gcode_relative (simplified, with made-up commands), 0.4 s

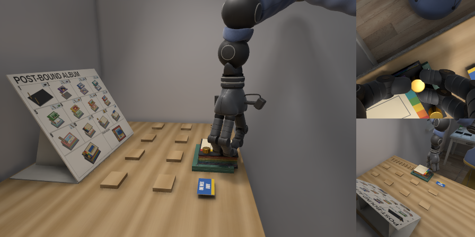R 522 -255 49, -1 0 -100, 20 98 -1, 10, tips 0 -17 158, 15 15 160, -15 15 159. Base. Camera 347 365 295, 46 -85 -23, -88 -48 -1

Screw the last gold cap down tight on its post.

G91 G1 X-1.7 Y1.3 Z-0.1 A-0.5 B-0.3 C-40.2 S0.0
